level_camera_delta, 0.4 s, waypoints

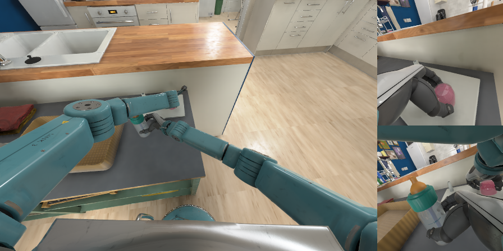R -223 500 357, -88 45 -11, -11 2 99, 50, tips 16 13 124, 21 77 125, 6 78 125. L -105 526 541, 26 88 40, 84 1 -55, 48, tips 15 -11 124, 21 -74 125, 4 -74 125. Base. Camera 561, 0 81 58, 100 0 0

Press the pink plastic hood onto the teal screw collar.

R500502500500500500485t504547483i499470491m500484496 L497482496500501500483t504452484i499531489m501519494
